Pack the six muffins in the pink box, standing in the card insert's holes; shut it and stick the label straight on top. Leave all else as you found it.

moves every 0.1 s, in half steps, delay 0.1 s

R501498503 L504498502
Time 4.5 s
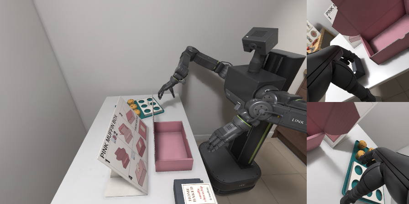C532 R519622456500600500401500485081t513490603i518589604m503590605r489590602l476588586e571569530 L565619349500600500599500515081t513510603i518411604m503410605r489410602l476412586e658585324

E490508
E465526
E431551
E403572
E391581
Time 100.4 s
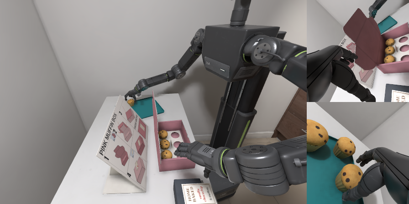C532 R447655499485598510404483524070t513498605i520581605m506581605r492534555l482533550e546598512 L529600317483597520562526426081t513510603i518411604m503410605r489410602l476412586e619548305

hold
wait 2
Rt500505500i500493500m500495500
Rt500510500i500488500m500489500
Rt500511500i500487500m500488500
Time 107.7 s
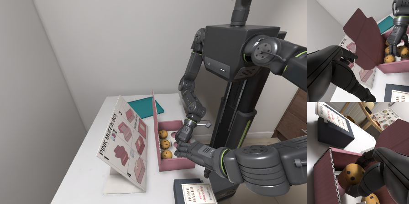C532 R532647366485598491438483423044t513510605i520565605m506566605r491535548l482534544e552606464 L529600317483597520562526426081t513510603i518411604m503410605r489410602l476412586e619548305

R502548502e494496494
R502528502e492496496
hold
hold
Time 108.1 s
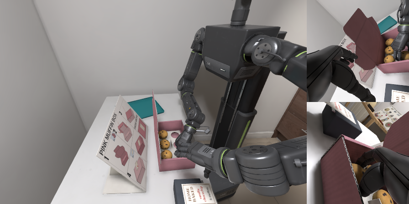C532 R532655366485598490438483423044t513510605i520565605m506566605r491535548l482534544e552605464 L529600317483597520562526426081t513510603i518411604m503410605r489410602l476412586e619548305

hold
Rt502509500i499496500
hold
Rt501504500i500498500m500498500
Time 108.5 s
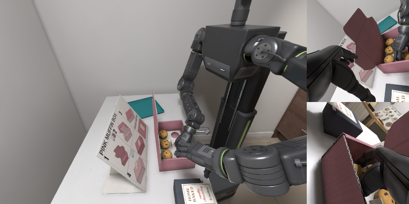C532 R532655366485598490438483423044t513510605i520566605m506566605r491535548l482534544e551605464 L529600317483597520562526426081t513510603i518411604m503410605r489410602l476412586e619548305

Rt499500500i500499500m500499500
Rt499499500i500501500m500501500
R502496502t499498500m500502500
R502494502t499498500i500502500m500503500
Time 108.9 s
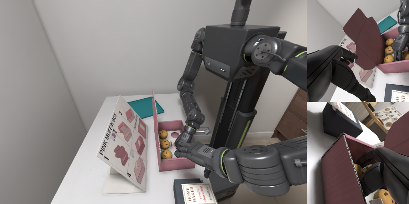C532 R532655366485598490438483423047t513508605i520567605m506567605r491535548l482534544e551605464 L529600317483597520562526426081t513510603i518411604m503410605r489410602l476412586e619548305

Rt500497500i500503500m500503500
R500480502t500492499i500509500m500509500r500499502l500499502
R500456502t500490499i500512500m500512500r500498503l501498502
R500424504r501498503l501498503
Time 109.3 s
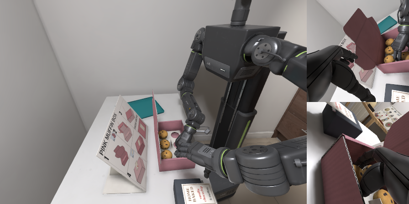C532 R532653366485598490438483423059t513502605i520573605m506574605r491535549l482534545e551605464 L529600317483597520562526426081t513510603i518411604m503410605r489410602l476412586e619548305

R500398504t500497500i500505500r500498503
R497396522500504500500r500500502
R490412548500508500500t500501500r500500502l500500501e479498531
R483440581500516500500l500500501e484504559
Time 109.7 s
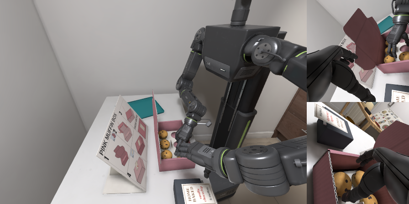C532 R532638367485598490438483424072t513497604i520581605m506581605r492533553l482532548e548605467 L529600317483597520562526426081t513510603i518411604m503410605r489410602l476412586e619548305

R474468611500522502500r500500502l500500501e491508584
R472488631502526502500l500500501e503508602
R469496639502528500500e524512609
R469500641502530500500r500501501e556516608
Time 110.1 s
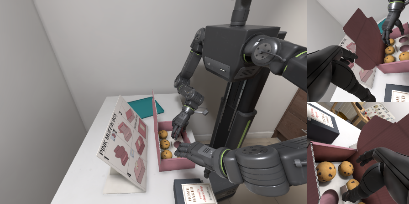C532 R528633385484598492429483431071t513498604i520581605m506581605r492533555l482532549e548606482 L529600317483597520562526426081t513510603i518411604m503410605r489410602l476412586e619548305

R471502641500530500500l500501501e585518603
R469502643502530502500e605514598
R469502643502530502500e613506588
R469502645502530502500e601494585
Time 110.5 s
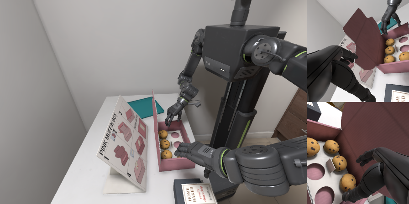C532 R523632407483598494419483444071t513498604i520581605m506581605r492534556l482533550e563608499 L529600317483597520562526426081t513510603i518411604m503410605r489410602l476412586e619548305

R469502645502530502500e575482591
R465502643502530502500e545470594
R461502639502532502500
R452502630502532502500
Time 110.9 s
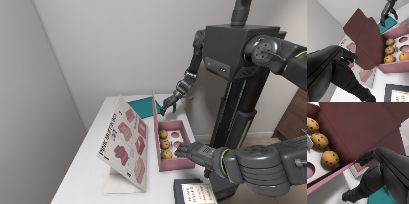C532 R517633430482598497411483457071t513498604i520581605m506581605r492534556l482533550e572604514 L529600317483597520562526426081t513510603i518411604m503410605r489410602l476412586e619548305

R440504620502536500500
R424504608502538500500
R409506595500542500500e479488517
R393506582500544502500e466498497
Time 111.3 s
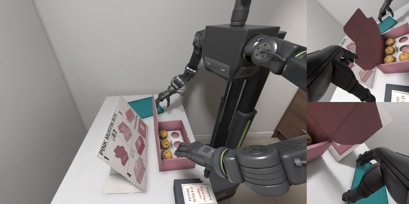C532 R507633449482598501405483475071t513498604i520581605m506581605r492534556l482533550e572600522 L529600317483597520562526426081t513510603i518411604m503410605r489410602l476412586e619548305

R383508574500546502500e455508478
R376508568502546502500e447514464
R374508566502548502500e441514456
R370506562500546502500
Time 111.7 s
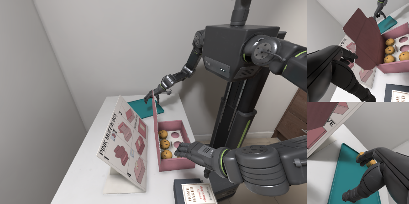C532 R488634461483598506401483500071t513498604i520581605m506581605r492534556l482533550e564602517 L529600317483597520562526426081t513510603i518411604m503410605r489410602l476412586e619548305

R368506556500540502500
R366504544500532500500
R363502531500520500500
R361500519500512502500
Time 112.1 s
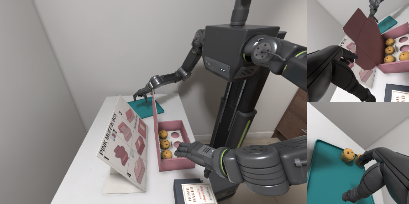C532 R466636469485598509404483521071t513498604i520581605m506581605r492534556l482533550e552602509 L529600317483597520562526426081t513510603i518411604m503410605r489410602l476412586e619548305

R358500511
R368508508500502502500
R384524504
R416530503
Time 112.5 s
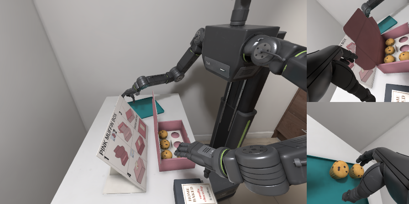C532 R444637471485598510405483524071t513498604i520581605m506581605r492534556l482533550e537598499 L529600317483597520562526426081t513510603i518411604m503410605r489410602l476412586e619548305

R452522504
hold
hold
hold
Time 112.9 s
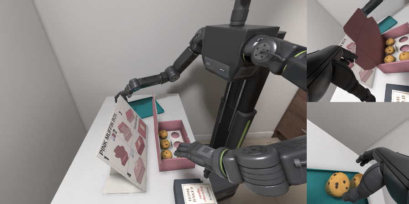C532 R435640471485598510405483524071t513498604i520581605m506581605r492534556l482533550e532596495 L529600317483597520562526426081t513510603i518411604m503410605r489410602l476412586e619548305

hold
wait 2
R502500500
R502502500
hold
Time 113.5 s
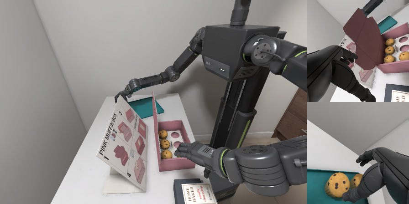C532 R435640471484598510405482524071t513498604i520581605m506581605r492534556l482533550e532596495 L529600317483597520562526426081t513510603i518411604m503410605r489410602l476412586e619548305

hold
hold
R500522502
R500544502
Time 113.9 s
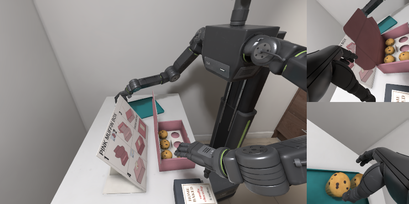C532 R435641471484598510405482524071t513498604i520581605m506581605r492534556l482533550e532596495 L529600317483597520562526426081t513510603i518411604m503410605r489410602l476412586e619548305

R500560502
R500560502
R502556502
R502550502
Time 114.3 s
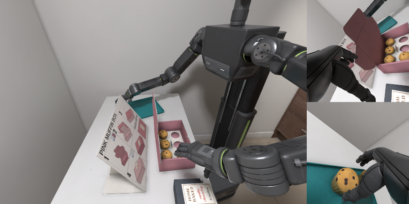C532 R435651471485598510405483524071t513498604i520581605m506581605r492534556l482533550e532596492 L529600317483597520562526426081t513510603i518411604m503410605r489410602l476412586e619548305

R502534502
R502518502
hold
hold
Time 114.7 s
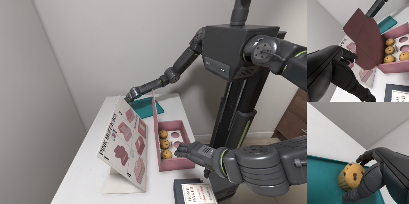C532 R435655471484598510405482524071t513498604i520581605m506581605r492534556l482533550e532596490 L529600317483597520562526426081t513510603i518411604m503410605r489410602l476412586e619548305

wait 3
Rt500507500i500495500m500494500
Rt500513500i500489500m500489500
Rt500514500i500488500m500488500
Rt500506500i500489500m500489500
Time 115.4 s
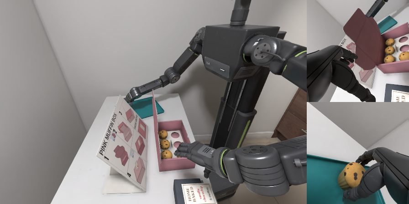C532 R435656471484598510405482524055t513506604i520573605m506573605r492534556l482533550e532596490 L529600317483597520562526426081t513510603i518411604m503410605r489410602l476412586e619548305

Ri499500500m499500500
Rt500509500i499500500m499499499r500500498l500500499
Rt500511500l501500498
Ri500497500m500496499r500500497
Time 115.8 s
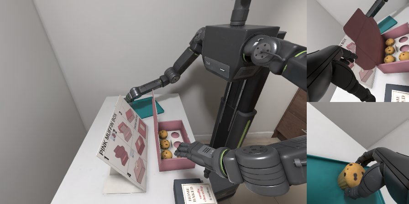C532 R435656471484598510405482524052t513508604i519572605m505572605r492534555l482533549e532596490 L529600317483597520562526426081t513510603i518411604m503410605r489410602l476412586e619548305

Rt500507500i500495500l501500498
Rm500495500r500500498l500500498
Rr500500498l500500498
Rr500500498l500500498
hold
Rr500500498l500501498
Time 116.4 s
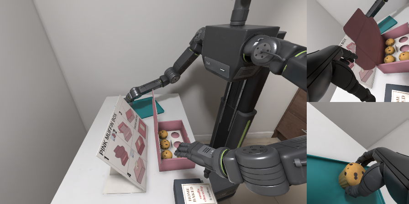C532 R435655471484598510405482524049t512509605i520571605m505571605r492534550l482534545e532596490 L529600317483597520562526426081t513510603i518411604m503410605r489410602l476412586e619548305

Rt500508500i500496500r500501498
hold
R502484502
R500458502e497496520
R502424502t500507499m500496499r499501499l500501500
R506394502
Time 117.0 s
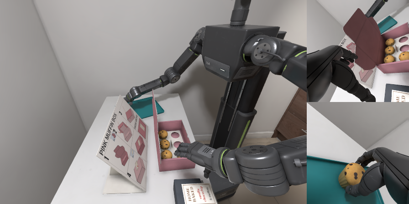C532 R435652471484598510405482524048t512510605i520570606m505571605r492535549l482534544e532596492 L529600317483597520562526426081t513510603i518411604m503410605r489410602l476412586e619548305

R522390497500496500500
R548404490500488500500
R579432481500480500500
R607460472498472500500
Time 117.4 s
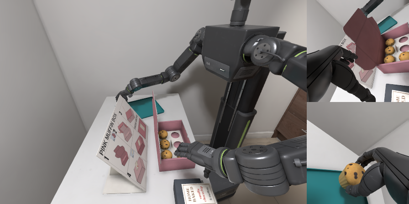C532 R439636470484598509404482521047t512511604i520570606m505570605r491536548l482535544e536597500 L529600317483597520562526426081t513510603i518411604m503410605r489410602l476412586e619548305

R627480466500466498500e576516571
R637490465500464498500e578510573
R641494463500464498500
R641494463498464498500
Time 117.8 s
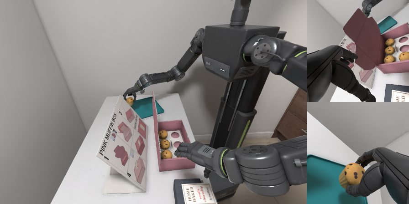C532 R459631464482598507402482504047t512511604i520570606m505570605r491536548l482535544e549599512 L529600317483597520562526426081t513510603i518411604m503410605r489410602l476412586e619548305

R641494463498464498500t500507500i500495500m500495500
R641494463500462498500
R641494463500462498500
R639494463500462498500
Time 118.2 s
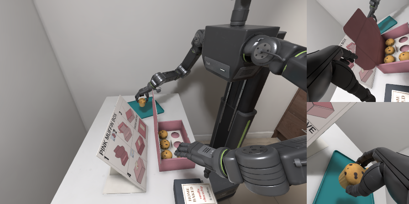C532 R481630458481598503403482484046t512511605i520569606m505569605r491536548l482535544e561599521 L529600317483597520562526426081t513510603i518411604m503410605r489410602l476412586e619548305

R636496457498464498500e553482540
R628496448498464498500e543488527
R614496436500462498500t501508499m500497500
R599496423500462500500
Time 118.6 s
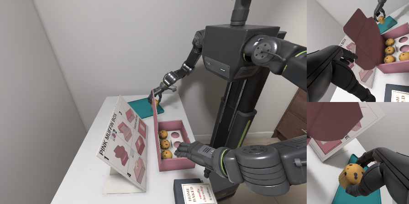C532 R503630450482598499408482464045t512511605i520568606m505569605r491536548l482535544e569597526 L529600317483597520562526426081t513510603i518411604m503410605r489410602l476412586e619548305

R583498407500462500500
R568498390498464500500
R554498376498464498500
R545498367498462498500
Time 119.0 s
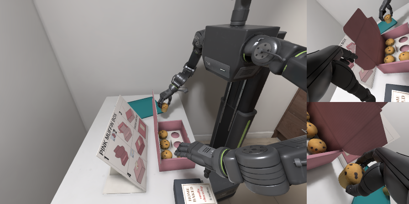C532 R516629435482598495418482446045t512511605i520569606m505569606r491536548l482535544e570602518 L529600317483597520562526426081t513510603i518411604m503410605r489410602l476412586e619548305

R541498365500462498500
R539498363498462500500e461532401
R539498363498462500500e459524397
R539498363498462500500e459518397
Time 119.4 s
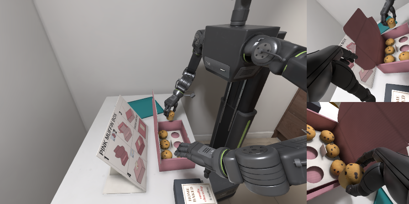C532 R522629415484598493429483432045t512511605i520569606m505569606r491536548l482535544e566607506 L529600317483597520562526426081t513510603i518411604m503410605r489410602l476412586e619548305

R536502369498464500500e465512399
R534510379498468500500e471508407
R527530405498474500500
R518556441
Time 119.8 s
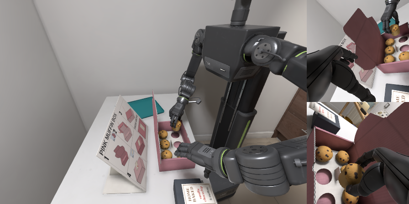C532 R529630391486598489445483418045t512512605i520569606m505569606r491536548l482535544e560610486 L529600317483597520562526426081t513510603i518411604m503410605r489410602l476412586e619548305

R509562472498492500500
R506546492
R504522500498498500500
R502506502
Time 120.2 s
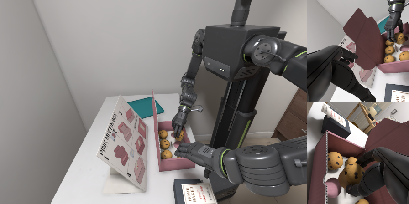C532 R530639385486598488450483415045t512512605i520569606m505569606r491536548l482535544e560610485 L529600317483597520562526426081t513510603i518411604m503410605r489410602l476412586e619548305

hold
hold
R502524504
R502548506
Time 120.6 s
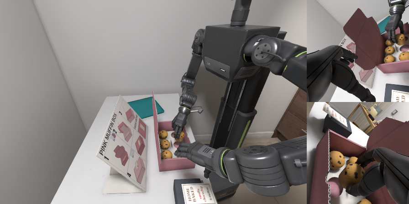C532 R530640385487598488450482415045t512512605i520569606m505569606r491536548l482535544e560610485 L529600317483597520562526426081t513510603i518411604m503410605r489410602l476412586e619548305

R504570508
R502572506
R502566504
R502552502
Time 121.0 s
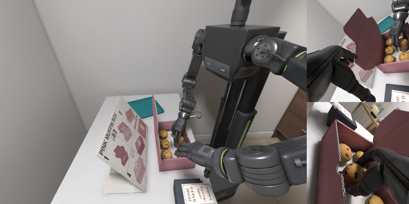C532 R530652386487598488450483415045t512512605i520569606m505569606r491536548l482535544e563611485 L529600317483597520562526426081t513510603i518411604m503410605r489410602l476412586e619548305

R502532502
hold
hold
hold
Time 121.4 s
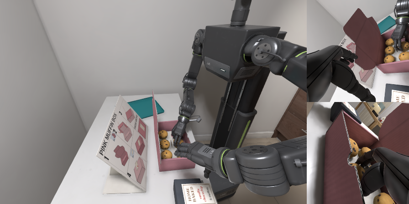C532 R531656386487598487450482415045t513512605i520569606m505569606r491536548l482535544e564611485 L529600317483597520562526426081t513510603i518411604m503410605r489410602l476412586e619548305

Rt500505499i500497499m500497499
R500498502t500502500i500499500m500499500
R500496502t500499500i500501500m500501500
R502494502t500499500i500502500m500502500
R502494502t500498500i500502500m500502500
R502490502t500498500i500503500m500503500
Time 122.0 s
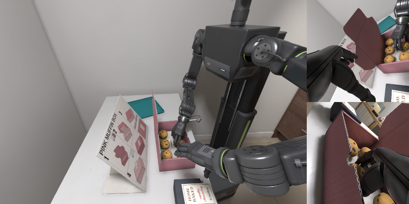C532 R530655386487598487450482415048t512510604i520570605m505570606r491536548l482535544e564611485 L529600317483597520562526426081t513510603i518411604m503410605r489410602l476412586e619548305

R502466502t500494500i500505500m500505500r500500501l500500501
R500436502t500489500i500510500m500510500l500498502
R500404504i500508500m500508500r501497503l500499502e480494501
R500388510500504500500r501498504l501498503e478494501
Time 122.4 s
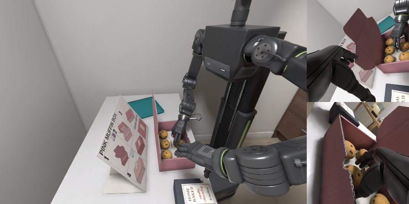C532 R530649386486598487450482415065t512501605i520578606m506578606r491535549l482534545e562610486 L529600317483597520562526426081t513510603i518411604m503410605r489410602l476412586e619548305

R497402534500512500500e492496514
R492426562500524500500r500500502l501499502
R487458592502534500500r500500502
R484480612500542500500l500500501
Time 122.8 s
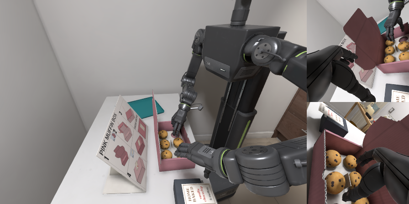C532 R529634392486598488444482419071t512497604i520581606m506581606r492533553l482532548e563610490 L529600317483597520562526426081t513510603i518411604m503410605r489410602l476412586e619548305

R482494623502548500500l500500501
R482500627502550500500r499500501l500500501
R480502629502550500500l500500501
R480502629502550500500r500501501e552480574
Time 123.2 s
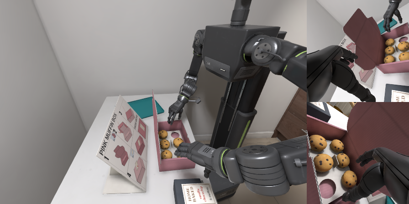C532 R526632411484598492425483437071t512497604i520581606m506581606r492533555l482532549e572609502 L529600317483597520562526426081t513510603i518411604m503410605r489410602l476412586e619548305

R478502627502550500500e552478568
R476502625502550502500e566480552
R466502621502546502500e561482540
R452502612502542502500e539482535
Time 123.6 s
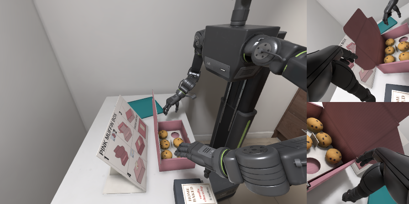C532 R522632431482598497410483459071t512497604i520581606m506581606r492534555l482532550e582605512 L529600317483597520562526426081t513510603i518411604m503410605r489410602l476412586e619548305

R432502604502538500500
R415504595502534500500
R397506585502530500500
R383504576500526502500
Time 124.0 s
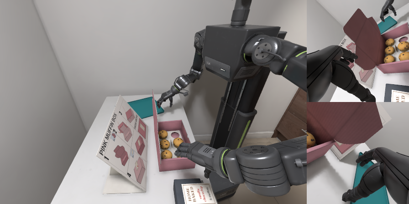C532 R513633446482598501404483477071t512497604i520581606m506581606r492534555l482532550e582603516 L529600317483597520562526426081t513510603i518411604m503410605r489410602l476412586e619548305

R376504572500522502500
R372502570500522502500
R370502568502520500500e422494497
R370502568500522500500e420494493
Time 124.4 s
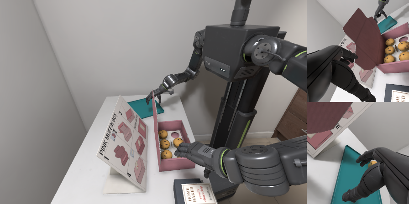C532 R491634459483598503402483491071t512497604i520581606m506581606r492534555l482532550e570603516 L529600317483597520562526426081t513510603i518411604m503410605r489410602l476412586e619548305

R370502568500520500500
R370502568500522502500
R370502568500520502500
R370502568500520502500
